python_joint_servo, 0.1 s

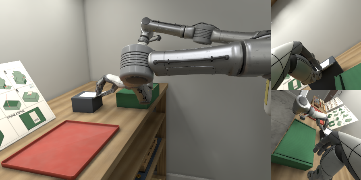R joints 91 34 -60 35 117 -88 -67, 798 -174 1013, 0 1 -100, 2 100 1, 54, tips 13 16 134, 25 86 135, 7 86 135, -11 87 131. L joints 82 42 -103 93 4 -84 121, 820 155 937, 67 24 -71, -67 -23 -71, 2, tips 17 -39 134, 25 -57 136, 7 -58 136, -12 -55 132. Torso joints 636. Base. Camera 87 921 1226, 55 -79 -26, -83 -56 -4
right.servo_j([1.585, 0.600, -1.052, 0.608, 2.050, -1.539, -1.176])
right.gripper.move(0.054)
right.move_thumb(0.013, 0.016, 0.134)
right.move_index(0.025, 0.086, 0.135)
right.move_middle(0.007, 0.086, 0.135)
right.move_ring(-0.011, 0.087, 0.131)
left.servo_j([1.436, 0.725, -1.798, 1.626, 0.062, -1.464, 2.118])
left.gripper.move(0.002)
left.move_thumb(0.017, -0.039, 0.134)
left.move_index(0.025, -0.057, 0.136)
left.move_middle(0.007, -0.058, 0.136)
left.move_ring(-0.012, -0.055, 0.132)
torso.move(0.636)
base.move(0.000, 0.000, 0.000)

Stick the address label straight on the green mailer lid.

right.servo_j([1.586, 0.598, -1.052, 0.603, 2.049, -1.541, -1.178])
left.servo_j([1.438, 0.727, -1.794, 1.629, 0.068, -1.462, 2.113])
left.gripper.move(0.000)
left.move_thumb(0.017, -0.049, 0.132)
left.move_index(0.024, -0.051, 0.134)
left.move_middle(0.007, -0.055, 0.134)
left.move_ring(-0.011, -0.053, 0.132)
